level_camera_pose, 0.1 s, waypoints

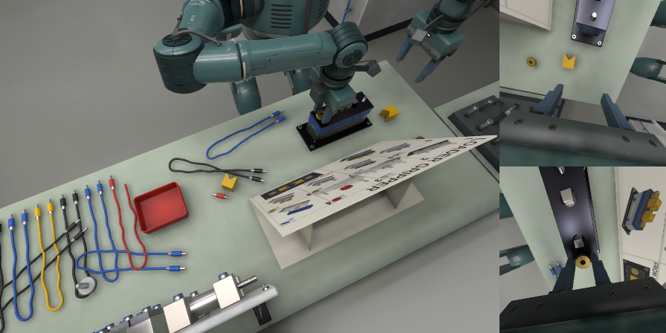R 168 555 398, 1 100 0, 42 -1 -91, 30. L 404 520 513, 0 100 0, -40 0 92, 71. Base. Camera 667, -3 91 41, 100 4 0
R542639350501600500542499409030 L601630378500600500460500592071 B500500500

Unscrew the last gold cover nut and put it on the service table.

R542639349501600500542500409000
